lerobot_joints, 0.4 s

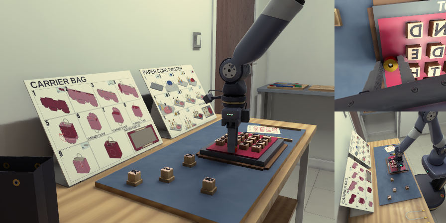R joints 1 39 103 0 38 -13, 448 -8 59, -1 0 -100, 20 -98 0, 31. Torso joints 511. Base. Camera 154 784 337, 54 -82 -20, -84 -55 -1
{"j1.pos": 1.3, "j2.pos": 39.3, "j3.pos": 103.1, "j4.pos": 0.3, "j5.pos": 38.0, "j6.pos": -13.1, "grip.pos": 28, "t1.pos": 511.4, "forward.pos": 0.0, "left.pos": 0.0, "turn_left.pos": 0.0}

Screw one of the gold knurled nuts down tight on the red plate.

{"j1.pos": 1.4, "j2.pos": 39.2, "j3.pos": 103.2, "j4.pos": 0.5, "j5.pos": 37.9, "j6.pos": -64.6, "grip.pos": 28, "t1.pos": 511.4, "forward.pos": -0.1, "left.pos": 0.0, "turn_left.pos": 0.0}
